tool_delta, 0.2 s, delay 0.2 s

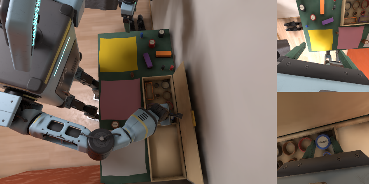R 183 996 128, 42 91 2, 7 0 -100, 49. L -34 668 533, 0 100 0, -23 0 -97, 110. Base. Camera 1039, 0 96 27, 100 0 0

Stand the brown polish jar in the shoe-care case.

R512501468500500500501 L500500500 B500500500
